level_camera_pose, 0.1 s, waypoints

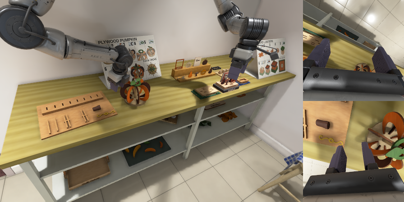R -140 413 680, -21 95 24, 53 -9 84, 36. L 386 275 622, 1 100 -6, -65 -4 -76, 94. Base. Camera 555, 4 59 81, 100 -7 0
R465603420479595524553491584036 L596569406501600494435496424094 B500500500

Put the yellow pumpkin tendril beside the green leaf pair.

R455614407452588500499500600036 L597569406 B500500501
